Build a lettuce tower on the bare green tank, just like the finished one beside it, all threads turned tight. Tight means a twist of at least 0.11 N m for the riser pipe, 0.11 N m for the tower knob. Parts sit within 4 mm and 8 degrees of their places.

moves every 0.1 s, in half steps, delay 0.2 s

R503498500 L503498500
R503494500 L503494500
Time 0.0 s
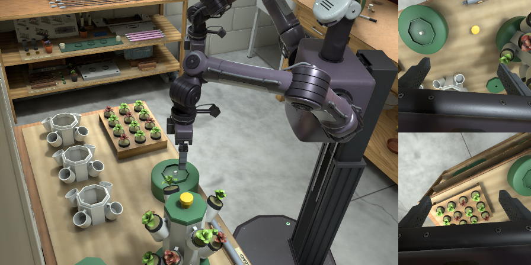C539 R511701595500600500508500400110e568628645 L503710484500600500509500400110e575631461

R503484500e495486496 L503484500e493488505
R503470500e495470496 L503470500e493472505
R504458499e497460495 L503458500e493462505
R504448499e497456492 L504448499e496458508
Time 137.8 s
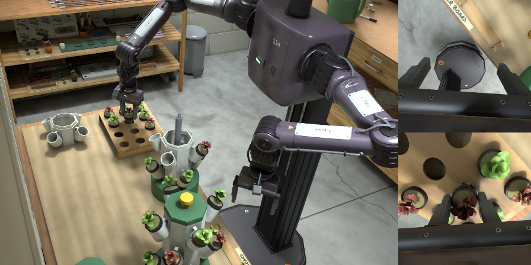C539 R449763604500600500406500534043e492651648 L560742466500600500406500534110e624650439

R515414462503518490500
R520434445504526488500
R522452433504532485500
R525462431503534483500
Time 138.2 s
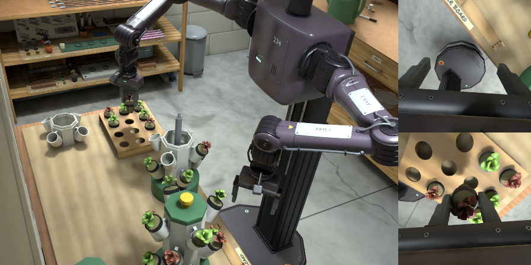C539 R451745596505600501411505546043e491644647 L560742466500600500406500534110e624649438

R527466430503534483500e478486437
R527466430504532485500e479478429
R527464430504532485500e483478431
R527464430504534485500e488474435
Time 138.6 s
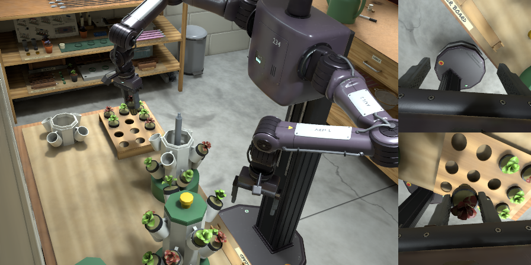C539 R456737580518598501427513567043e487641634 L560742466500600500406500534110e624650438

R525466431504534485500e492474433
R524464429503532483500e494482436
R524464429503532483500e497484441
R524466429504534485500e500486444
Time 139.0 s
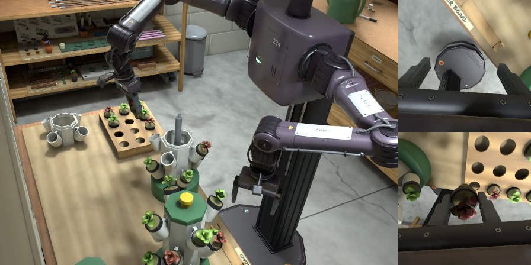C539 R462729564530595498448518584043e485636621 L560742466500600500406500534110e624650438

R525466431504534485500e502486447
R525464431503534483500e503490449
R524464429501534484500e504492451
R525468428502532486500
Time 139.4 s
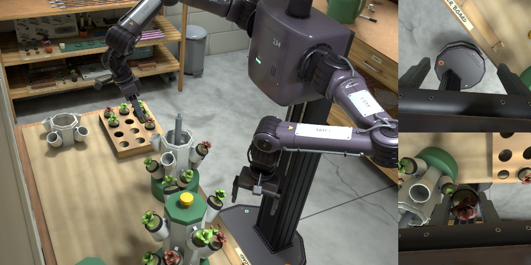C539 R466722548540591492474520595043e485632610 L560742466500600500406500534110e624650439

R526474433502530486500
R531502447502524489500
R532526465501514492500
R521522485500506497500
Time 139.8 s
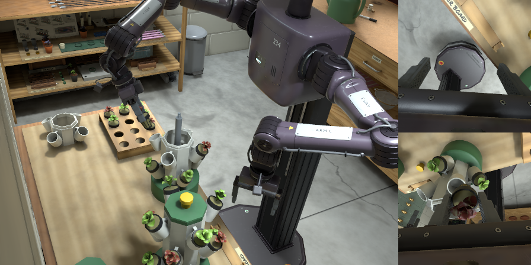C539 R472718533546587484498519598043e485634603 L560742466500600500406500534110e624650439

R509506499
hold
hold
hold
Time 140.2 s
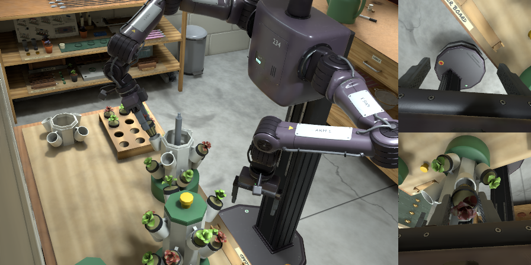C539 R475721531547587483501519598043e485637603 L560742466500600500406500534110e624650439

hold
R501500504
R500500507
hold
hold
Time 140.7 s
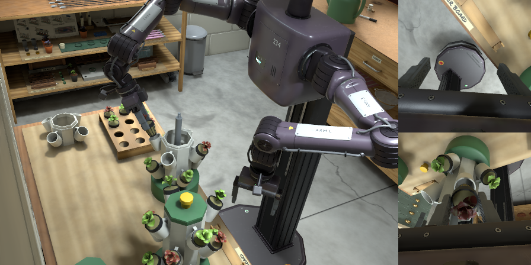C539 R475721531547587483501519598043e485637603 L560742466500600500406500534110e624650439

hold
R510512498
R520526493
R524534496
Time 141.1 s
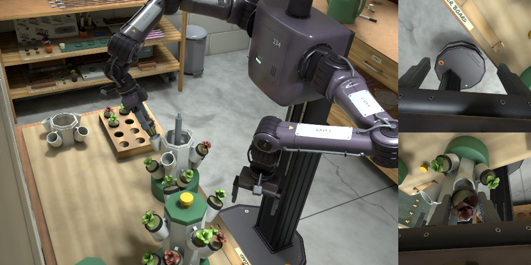C539 R475722531547587483501518598043e485638603 L560742466500600500406500534110e624650439

R520532498
R516524498
R512516499
R507508503
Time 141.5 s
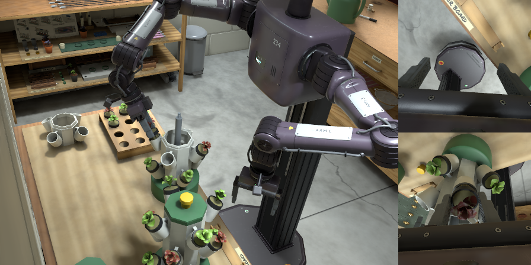C539 R479729529547587483501518598043e484642603 L560742466500600500406500534110e624650439

hold
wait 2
R501498502500500500512
hold
hold
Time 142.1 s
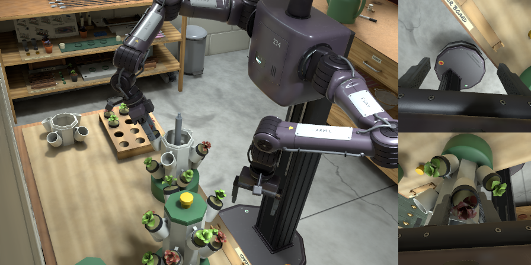C539 R480730529547587483501519598043e484643603 L560742466500600500406500534110e624650439

hold
hold
hold
hold
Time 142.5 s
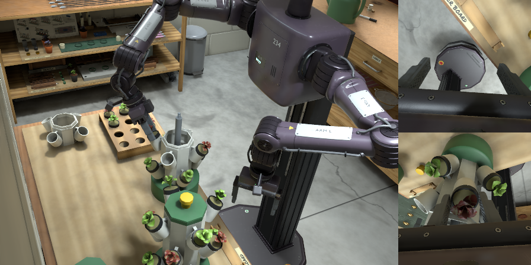C539 R480730529547587483501518598055e484643603 L560742466500600500406500534110e624650439

hold
R487472509
R472446515
R467436516
R469444515500502500500e510458486
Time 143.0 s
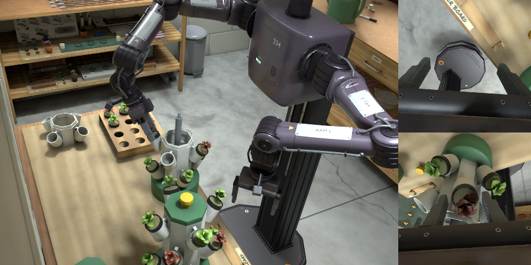C539 R478726530547587483501518598055e484639603 L560742466500600500406500534110e624650439

R474470518502506503500e507470495
R477498526507510507500e502486506
R474518543511518512500
R465526559514524517500
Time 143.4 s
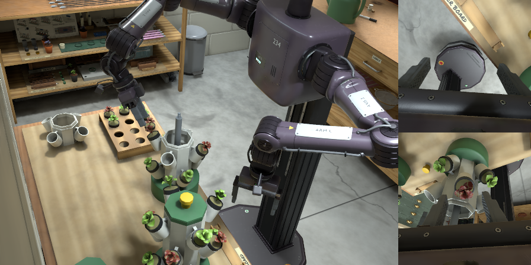C539 R471717533545588483504517598055e486633604 L560742466500600500406500534110e624650439

R464530567517526517500
R464530567517526517500
R466530566515526518500
R466530566515524518500
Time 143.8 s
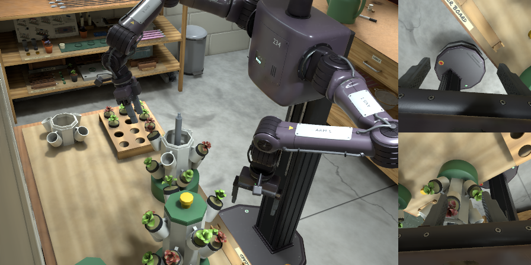C539 R463723545531594487520507598055e485634614 L560742466500600500406500534110e624650439

R465530569517524517500
R465530569517526517500
R464530567515526518500
R464528567515526518500
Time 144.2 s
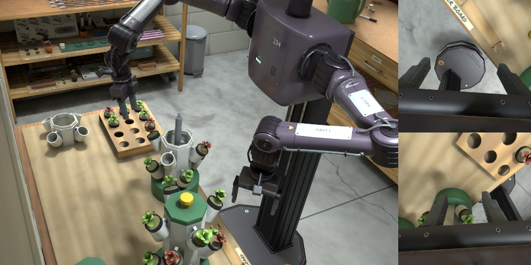C539 R455730560516599495538499592055e485636622 L560742466500600500406500534110e624650439

R467528567517526517500
R467528567517524517500
R465528569517524517500
R465526569515526518500
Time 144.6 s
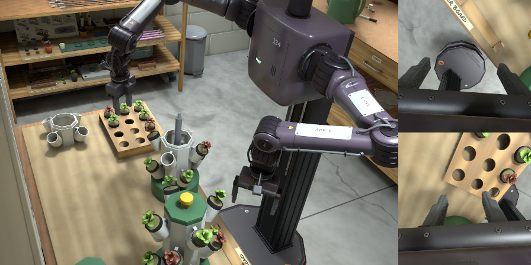C539 R447737574502600505556494582055e485638627 L560742466500600500406500534110e624650439

R468526569515526518500
R468528569517526517500
R467526567518526519500e496514488
R467526567518524519500e496516488
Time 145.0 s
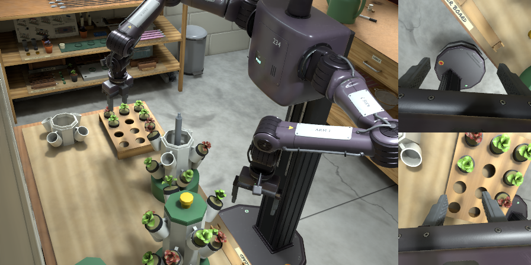C539 R439743589491598518572493569055e485641629 L560742466500600500406500534110e624650438

R467526567515524518500
R470526568515526518500e496532491
R472524564514524517500e495534486
R476518553512520514500e496530483 Le494500499
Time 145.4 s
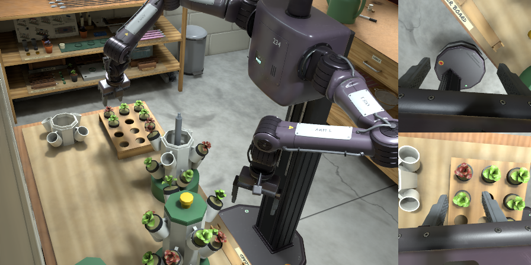C539 R431749604483593533585496553055e485646627 L560742466500600500406500534110e624650439

R487508531509510509500
hold
R503498500500500500500
hold
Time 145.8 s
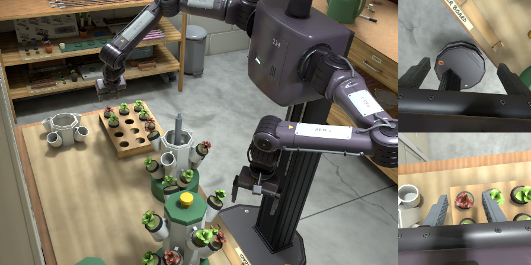C539 R426753613480588543591500542055e484649626 L559742466500600500406500534110e624650439

hold
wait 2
R503500500
hold
R503498500
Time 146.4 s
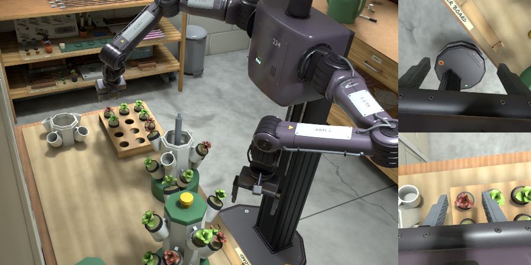C539 R426753613480588542591500542055e484649626 L560742466500600500406500534110e624650439

hold
R503498500
hold
R503510500
R500532500
R500550500e499544481
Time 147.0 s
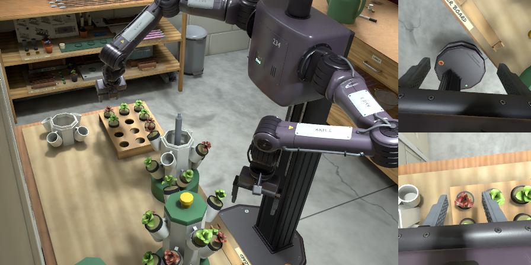C539 R427753613480588542591500542055e484650626 L560742466500600500406500534110e624650439

R500556500e501550480
R501550502e502544482
R502540499e504538485
R503530500e504532488
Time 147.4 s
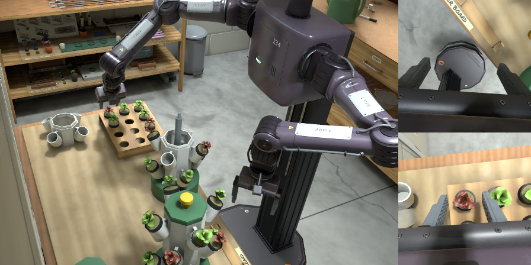C539 R426764613481588543591500542055e484659622 L560742466500600500406500534110e624650439

R504524502
R501518502
R500506500
hold
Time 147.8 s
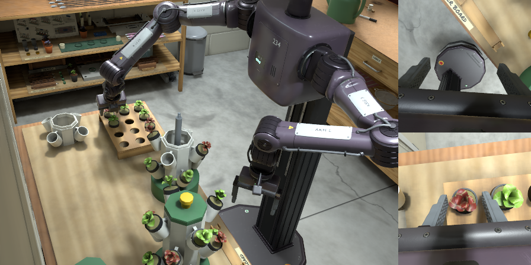C539 R426771613480588542591500542055e485664621 L560742466500600500406500534110e624650439

R504498502500500500495
hold
hold
hold
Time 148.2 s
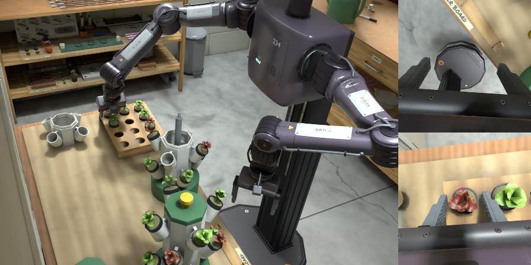C539 R426772613480588542591500542055e485664621 L560742466500600500406500534110e624650439

R501498502500500500495
hold
R503500500500500500495
hold
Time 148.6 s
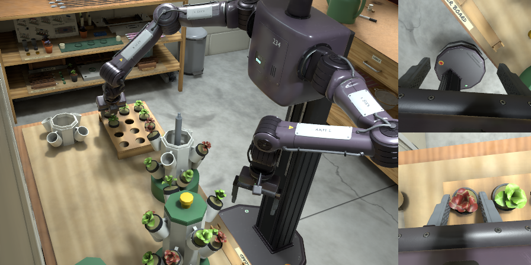C539 R426772613480588542591500542045e485664621 L560742466500600500406500534110e624650439

R504498502500500500495
hold
R501498502500500500504
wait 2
R503494500
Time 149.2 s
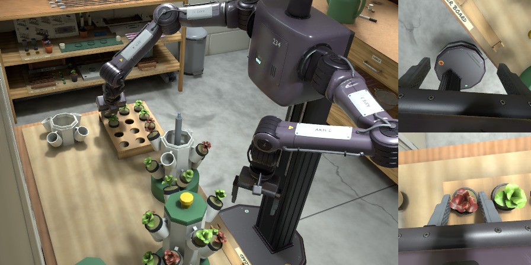C539 R426772613481588543591500542044e485664620 L560742466500600500406500534110e624650439

R503488500
R501474502
R502458503
R504436502
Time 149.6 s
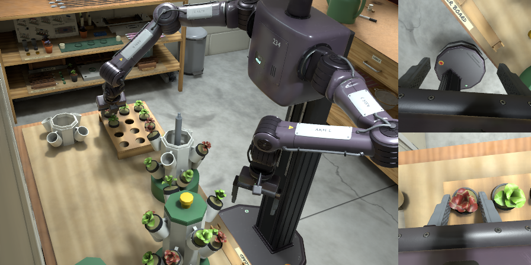C539 R426770613481588543591499542044e485662622 L560742466500600500406500534110e624650439

R504418499
R516408491498502501500
R531412478494504502500e502452528
R554430462491508501500e504450517
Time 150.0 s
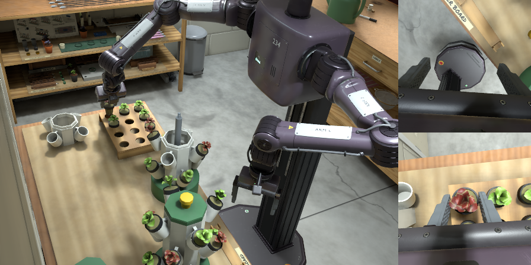C539 R427755612480588542591500542044e485653629 L560742466500600500406500534110e624650439

R572448449488510501500e504454509
R582460442486510500500e504454502
R583466441486510500500e504456495
R582466440486512500500e504458492
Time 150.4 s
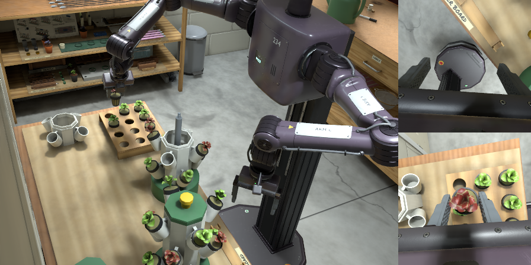C539 R439741603481591536593505537044e486642634 L560742466500600500406500534110e624650438

R582466440486512500500e503460483
R582464440486510500500e505456482
R582464440486510500500e505462482
R582466440486512500500e506460477
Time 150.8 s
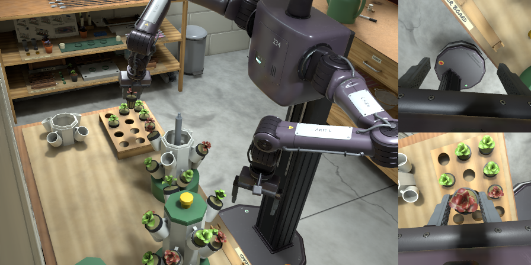C539 R457733589482594528595510528044e488632632 L560742466500600500406500534110e624650438

R582466440486512500500e508454470
R582464440487510502500e509456467
R582464440487510502500e507462465
R581464441486510500500e512458462
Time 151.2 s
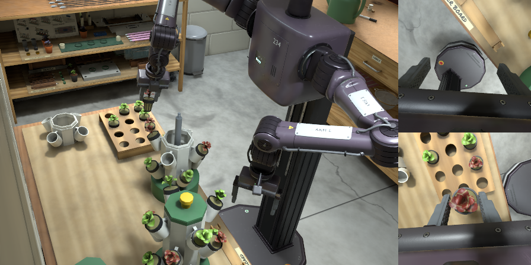C539 R475725576483597519597514519044e490623627 L560742466500600500406500534110e624650438

R581464441486510500500e512462462
R581464441484510502500e510474461
R581464441484510502500e513468456
R581466441486510500500e522460448
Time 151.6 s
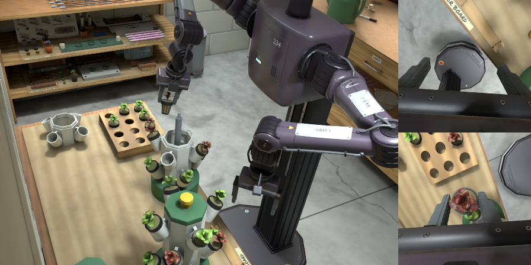C539 R493717562482598510598517510044e492614618 L560742466500600500406500534110e624650438

R573474441486510500500e520472445
R549504451490508500500
R521532463494504499500
R503530480
